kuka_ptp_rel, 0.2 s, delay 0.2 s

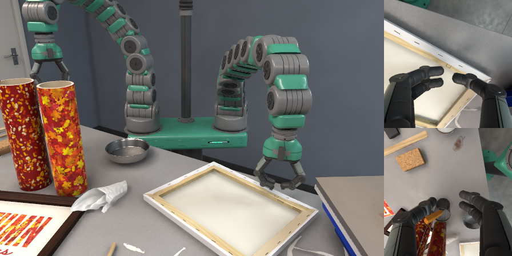R joints 14 -1 17 20 -36 33 -145, 370 -490 230, 0 0 -100, -58 82 0, 43, tips 0 -30 146, 12 29 147, -12 29 147. L joints -18 19 10 6 -11 32 -116, 767 194 45, 0 0 -100, 42 91 0, 14, tips 0 16 129, 12 -15 131, -12 -15 131. Camera 1424 -84 477, -93 7 -36, 8 100 1

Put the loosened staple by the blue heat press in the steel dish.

L: PTP_REL {A1 0.02, A2 0.01, A3 0.02, A4 0.07, A5 0.00, A6 -0.10, A7 0.00}
